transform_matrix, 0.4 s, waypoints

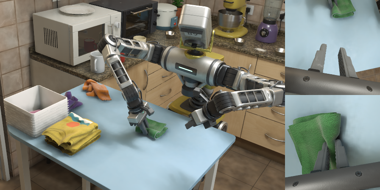R 373 -17 22, -33 22 -92, 94 17 -29, 12. L 439 237 190, -20 -61 -77, -95 31 0, 26. Base. Camera 1507 774 906, -72 -52 -46, -61 79 6
right matrix: -0.096 0.940 -0.328 0.373 0.960 0.174 0.218 -0.017 0.262 -0.295 -0.919 0.022; gripper: 0.012
left matrix: -0.234 -0.952 -0.199 0.439 -0.729 0.307 -0.612 0.237 0.643 0.002 -0.766 0.190; gripper: 0.026
base: 0.000 0.000 0.000

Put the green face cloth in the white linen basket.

right matrix: -0.100 0.946 -0.309 0.372 0.960 0.174 0.220 -0.018 0.261 -0.275 -0.925 0.027; gripper: 0.007
left matrix: -0.233 -0.952 -0.200 0.439 -0.729 0.307 -0.612 0.237 0.643 0.003 -0.765 0.189
